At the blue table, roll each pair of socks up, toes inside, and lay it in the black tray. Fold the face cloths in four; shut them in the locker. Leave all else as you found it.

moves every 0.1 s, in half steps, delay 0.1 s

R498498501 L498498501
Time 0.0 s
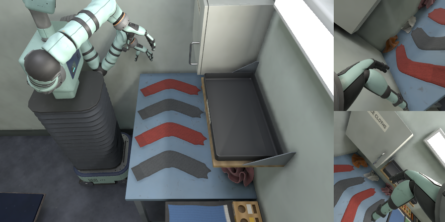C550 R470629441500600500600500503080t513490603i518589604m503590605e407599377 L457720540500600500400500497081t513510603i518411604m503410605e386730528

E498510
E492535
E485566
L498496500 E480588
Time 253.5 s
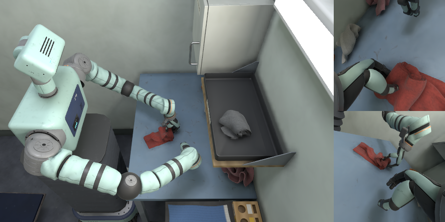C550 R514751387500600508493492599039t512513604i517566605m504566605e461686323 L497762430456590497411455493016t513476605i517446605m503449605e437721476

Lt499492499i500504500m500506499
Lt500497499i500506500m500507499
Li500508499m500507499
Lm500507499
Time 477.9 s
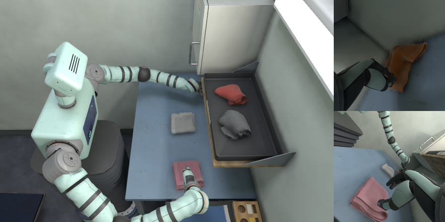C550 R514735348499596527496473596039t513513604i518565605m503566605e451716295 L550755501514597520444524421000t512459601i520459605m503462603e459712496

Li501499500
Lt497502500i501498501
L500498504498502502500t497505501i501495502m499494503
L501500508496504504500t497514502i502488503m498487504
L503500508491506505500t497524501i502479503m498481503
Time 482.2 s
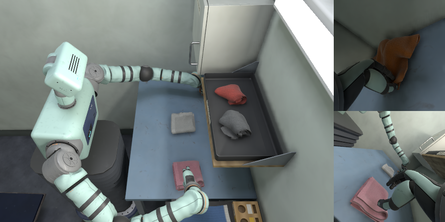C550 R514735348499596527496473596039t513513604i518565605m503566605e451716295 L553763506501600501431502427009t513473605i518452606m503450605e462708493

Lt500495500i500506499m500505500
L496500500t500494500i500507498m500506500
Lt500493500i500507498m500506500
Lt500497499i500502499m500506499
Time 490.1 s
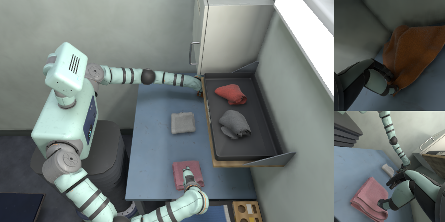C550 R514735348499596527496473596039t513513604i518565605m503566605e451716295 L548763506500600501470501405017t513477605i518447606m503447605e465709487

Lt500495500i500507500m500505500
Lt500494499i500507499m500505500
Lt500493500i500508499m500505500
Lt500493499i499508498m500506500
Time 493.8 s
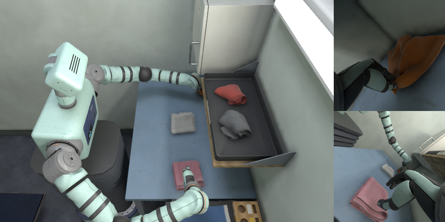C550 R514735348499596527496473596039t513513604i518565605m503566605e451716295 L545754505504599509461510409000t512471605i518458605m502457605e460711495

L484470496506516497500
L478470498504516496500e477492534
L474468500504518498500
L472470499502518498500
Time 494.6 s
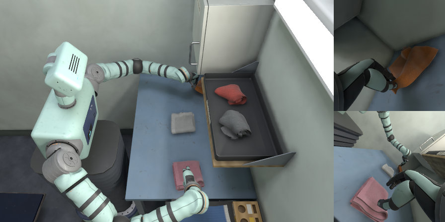C550 R514735348499596527496473596039t513513604i518565605m503566605e451716295 L536741505512598514439518423000t513470605i518458606m502457605e448709510

L474468498502518500500
L474468498502518498500
L476470498502516498500
L484480498502510500500
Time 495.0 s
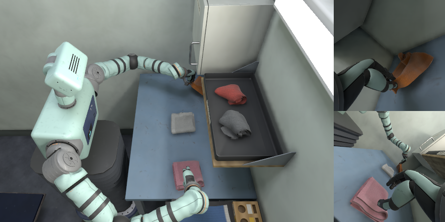C550 R514735348499596527496473596039t513513604i518565605m503566605e451716295 L531735504515598514429521433000t513470605i518458606m502458605e442705517

hold
hold
hold
hold
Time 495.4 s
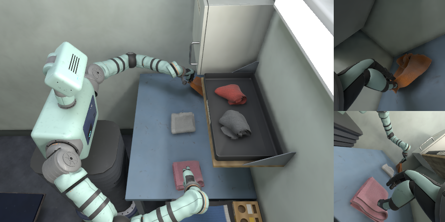C550 R515735348499596527496473596039t513513604i518565605m503566605e451716295 L530733504515598514427521435000t513470605i518458606m502458605e440704518

hold
hold
hold
hold
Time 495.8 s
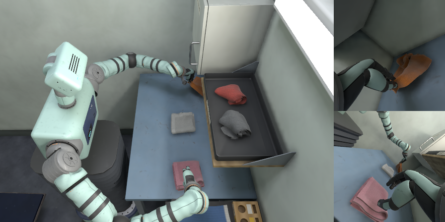C550 R514735348499596527496473596039t513513604i518565605m503566605e451716295 L530733504515598514427521435000t513470605i518458606m502458605e440704518

hold
hold
hold
B493500500
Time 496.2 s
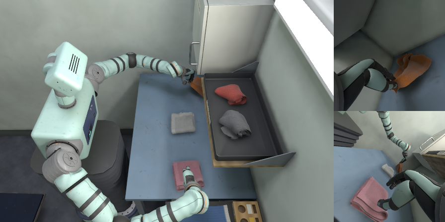C550 R514735348499596527496473596039t513513604i518565605m503566605e451716295 L530733504515598514427521435000t513470605i518458606m502458605e440704518

B480500500
B465500500
B454500499
B447500499
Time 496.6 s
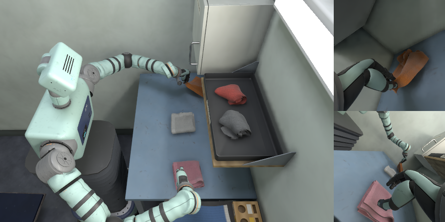C550 R504736348498596527496473596039t513513604i518565605m503566605e442716294 L520734504515598514427520435000t513470605i518458606m502457605e431704519

B448500500
B454500500
B465500500
B481500500
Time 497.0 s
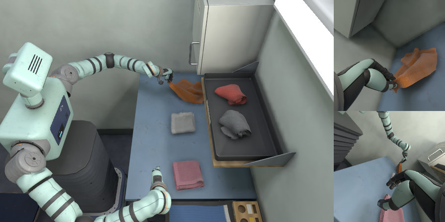C550 R481734348499596527496473596039t513513604i518565605m503566605e420716295 L497733504516598514427521435000t513470605i518458606m502457605e410704518

hold
hold
hold
hold
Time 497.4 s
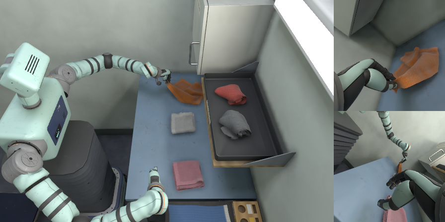C550 R480736348498596527496473596039t513513604i518565605m503566605e416716295 L496734504515598514427520435000t513470605i518458606m502457605e405704518

hold
hold
hold
hold
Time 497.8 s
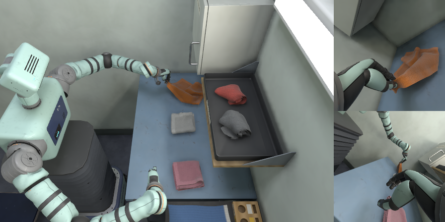C550 R479735348499596527496473596039t513513604i518565605m503566605e415716295 L494733504515598514427521435000t514470605i518458606m502458605e405704519

hold
hold
hold
hold
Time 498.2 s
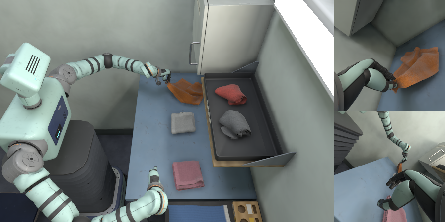C550 R479735348499596527496473596039t513513604i518565605m503566605e416716295 L495733504515598514427521435000t514470605i518458606m502458605e405704518

R498494500 L498492500
R498482500e502476500 L498480500e501504490
R498464500e498454498 L498464500500500498500e498498482
R496450498500500498500e498442502 L496452498e498488478
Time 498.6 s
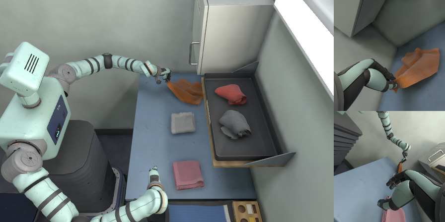C550 R479732348499596526496474596039t513513604i518565605m503566605e416714294 L495730504515598514427521435000t514470605i518458606m502458605e405704518

R494444499e500440504 L494444499e500486476
R496452500e499446508 L496450500e500482476
R498458500e499450510 L498458498e500478478
R500458500e499450510 L500458500e500478478
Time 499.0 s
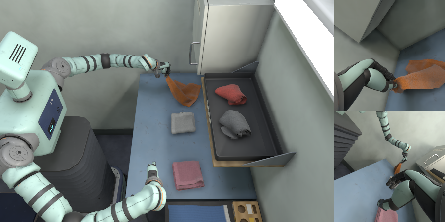C550 R479721348499596527496473596039t513513604i518565605m503566605e415701294 L495719504516598514427521435000t514470605i518458606m502458605e404701514

R500460500e499452512 L498460500e500478478
R498460500e499454512 L498458500e500478476
R496458500e499454510 L498458498e500478474
R496460500e501454512 L498460498e501482470
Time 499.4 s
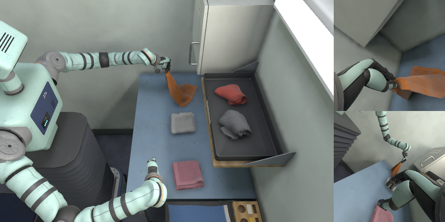C550 R479712348499596527496473596039t513513604i518565605m503566605e414690296 L495711504516598514427521435000t514470605i518458606m502458605e404696509

R498470500e501458514 L498470500e499486468
R498482500e501470512 L498484500e499498466
R498494500500500502500 Le503510472
L498498500502500502500
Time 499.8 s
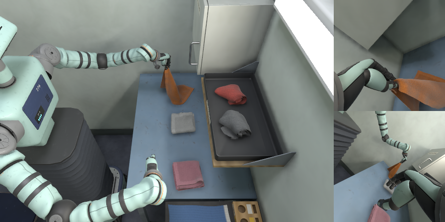C550 R479707348499596527496473596039t513513604i518565605m503566605e413682298 L495706504516598514427521435000t514470605i518458606m502458605e403693502

L498498500
hold
hold
hold
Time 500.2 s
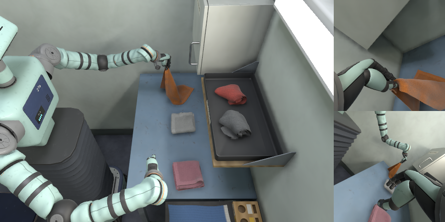C550 R479708348498596527496473596039t513513604i518565605m503566605e414682298 L495706504515598514427521435000t514470605i518458606m502458605e403694501

hold
hold
hold
hold
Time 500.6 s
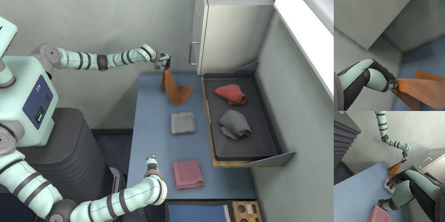C550 R479708348498596527496473596039t513513604i518565605m503566605e413681298 L495706504515598514427521435000t514470605i518458606m502458605e403694501

hold
hold
hold
R493498505500510504500 L486472497500510496500
R491498511497518508500 L475448492503520492500
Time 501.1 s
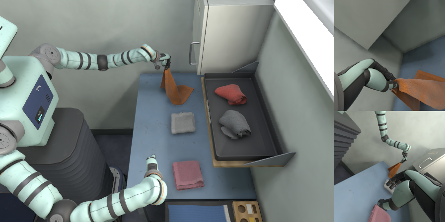C550 R479708348498596527497473596039t513513604i518565605m503566605e413681298 L495705504515598514426521436000t514470605i518458606m502458605e403694501

R489496515497520510500 L469438491505524490500
R487496515497520512500 L469438491505526490500
R489498515497520512500 L471440491503526492500
R491498515499520510500 L471442491503524492500
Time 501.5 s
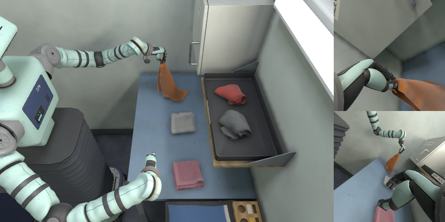C550 R477708351494597525514476596039t513513604i518565605m503566605e411683296 L489693502525596514417529452000t514470605i518458606m502458605e398693507

R491498515499520512500 L471440491505524492500
R489498513499520512500 L471442489505524492500t502470486
R489500511501518512500 L472452481503522494500
R489502511503514514500 L470460475501520494500
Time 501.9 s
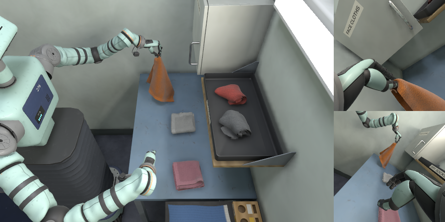C550 R475708354489596525531480593039t513513604i518565605m503566605e409683294 L483681499533594512412535468000t515469605i518457606m502459605e393690513

R491502509504514516500 L471466471501518494500
R491502509504514516500 L471466469500518496500m502507496
R489502509504512516500 L471466469500518496500
R489502509504512516500 L473466471501518494500
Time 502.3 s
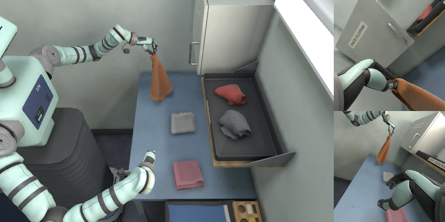C550 R473709357480594529543482588039t513513604i518565605m503566605e408684294 L477673493538592507410539481000t515469605i518457606m502459605e390688516

R489502509503512514500 L471466471501518494500
R489502509503512514500 L471466471500518496500
R491502509504514516500 L471466471500518496500
R491502509504514516500 L473466469501518494500
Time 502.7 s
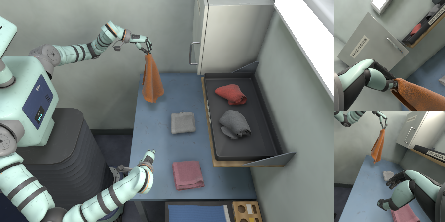C550 R471710359472590534554486583039t513513604i518565605m503566605e407684293 L471666486543590502410543494000t515469605i518457606m503459604e389686518

R489502509505512515500 L479478464500516496500
R489502509507510513500 L484488458500514498500
R489502509507508513500 L486492455500512498500
R491502509509508515500 L488492455500512498500
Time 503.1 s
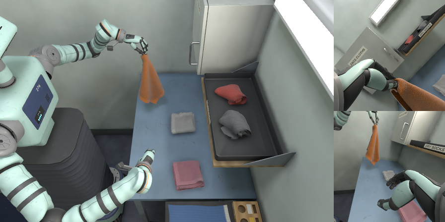C550 R469711362465585540562489578039t513513604i518565605m503566605e406685293 L467663478545589498411545504000t515469605i518457606m503459604e389684519

R491504509509508515500 L488492455498512498500
R489504509507508513500 L486494455498512498500
R487502509507508513500 L486492456500512498500
R489502509507508513500 L486492456500512500500
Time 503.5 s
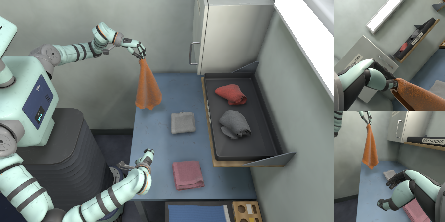C550 R467712364459578547568492573039t513513604i518565605m503566605e405687293 L465662468546588494412547512000t515469605i518457606m503459604e392684518

R489502509509508513500 L486492455500514498500e521502486
R489504509509508513500 L488492455498512498500e522506484
R489504509507508513500 L490494457498510500500e522500484
R487502509507506513500 L494498459500508500500
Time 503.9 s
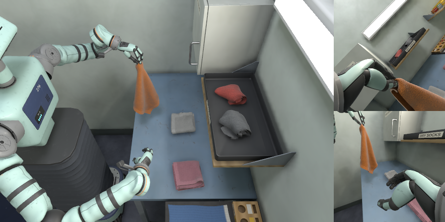C550 R465714366455571554573495568039t513513604i518565605m503566605e404689293 L463661458546588489414547519000t516469605i518457606m503459604e396683515

R487504509509506511500 L494500461500506500500
R487504509509506511500 L494500461500506500500
R487504509509506511500 L494498461500506500500
R487504511507506511500 L494498461500506500500
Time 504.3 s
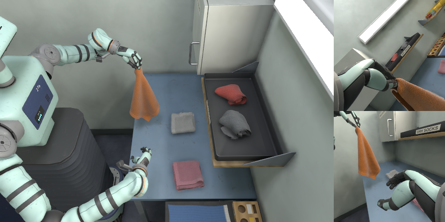C550 R462715369451563561576497564039t513513604i518565605m503566605e402691293 L462661449546588488415547524000t516469605i518457606m503459604e401682512

R487504511507506511500 L494500461500506500500
R487504509509504511500 L495500463498506500500
R489502507507504507500 L497498468498506500500
R491500505506502505500 L496496474e518506480
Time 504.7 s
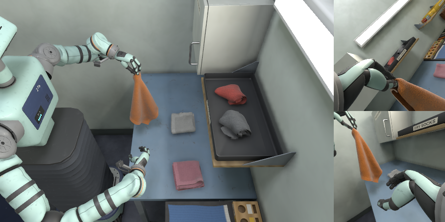C550 R460716371449555566579500561039t513513604i518565605m503566605e400694293 L462662440545588485416547527000t516469605i518457606m503459604e405682508

R491498505506502505500 L498496478500502498500
R491498505506502505500 L498496480500502498500
L497496488500502500500
hold
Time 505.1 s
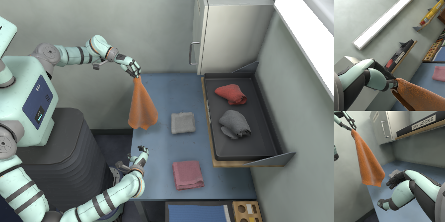C550 R459716372448550569580500560039t513513604i518565605m503566605e398695293 L462662436545588485417548528000t516469605i518457606m503459604e409682504

hold
hold
hold
hold
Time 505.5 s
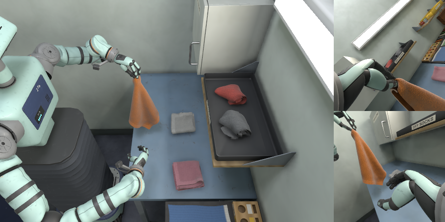C550 R459716372448550569580500560039t513513604i518565605m503566605e398696294 L462662435545588485417548529000t516469605i518457606m503459604e409682504

hold
hold
hold
hold
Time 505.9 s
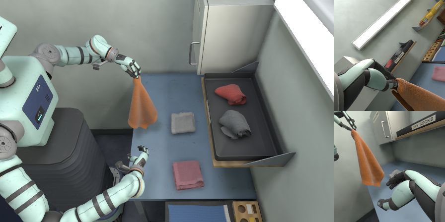C550 R459716372448550569580500560039t513513604i518565605m503566605e398696294 L462662435545588485417548529000t516469605i518457606m503459604e409682504

hold
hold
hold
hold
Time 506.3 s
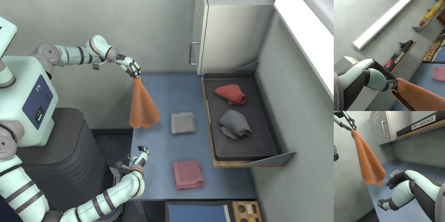C550 R459716372448550569580500560039t513513604i518565605m503566605e398696293 L462662435545588485417548529000t516469605i518457606m503459604e409682504

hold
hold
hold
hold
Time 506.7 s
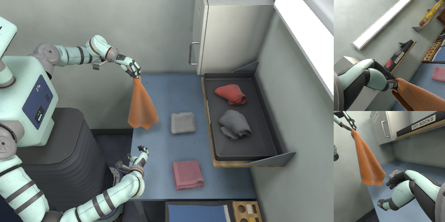C550 R459716372448550569580500560039t513513604i518565605m503566605e398696293 L462662435545588485417548529000t516469605i518457606m503459604e409682504

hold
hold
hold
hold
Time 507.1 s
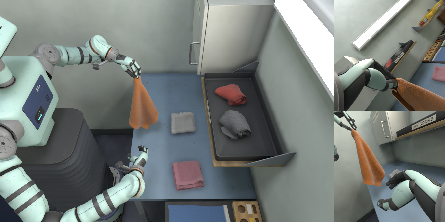C550 R459716372448550569580500560039t513513604i518565605m503566605e398696293 L462662435545588485417548529000t516469605i518457606m503459604e409682504

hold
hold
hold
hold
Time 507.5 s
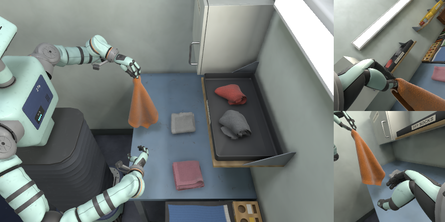C550 R459716372448550569580500560039t513513604i518565605m503566605e398696293 L462662435545588485417548529000t516469605i518457606m503459604e409682504

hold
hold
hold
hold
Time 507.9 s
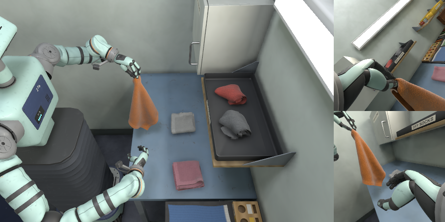C550 R459716372448550569580500560039t513513604i518565605m503566605e398696293 L462662435545588485417548529000t516469605i518457606m503459604e409682504

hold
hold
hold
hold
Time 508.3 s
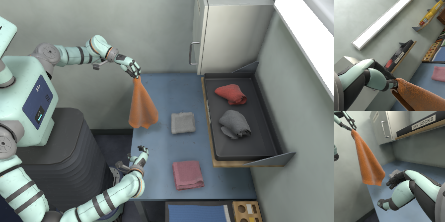C550 R459716372448550569580500560039t513513604i518565605m503566605e398696293 L462662435545588485417548529000t516469605i518457606m503459604e409682504

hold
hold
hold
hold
